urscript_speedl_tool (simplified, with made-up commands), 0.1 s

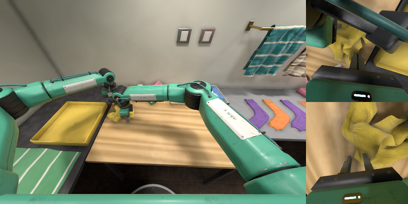R -167 547 425, 1 100 1, -8 -1 100, 36. L -256 492 513, 0 100 1, -99 0 -13, 2. Base. Head 0 43. Camera 1341, 0 69 73, 100 0 0

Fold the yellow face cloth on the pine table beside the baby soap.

right: speedl(in_tool([-0.001, 0.000, 0.000, -0.02, 0.07, -0.09]), a=5)
right: rq_move(188)
left: speedl(in_tool([0.000, 0.000, 0.000, 0.00, 0.00, 0.00]), a=5)
left: rq_move(250)
set_base([0.000, 0.000, 0.00])
set_head([0.00, 0.00])
